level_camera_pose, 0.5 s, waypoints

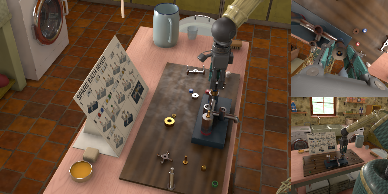R 275 912 1148, 0 100 0, 4 0 100, 37. Base. Camera 1925, 0 65 76, 100 0 0
R569728537500600500504500600037 B500500500

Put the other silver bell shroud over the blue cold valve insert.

R569731537500600500504500600000
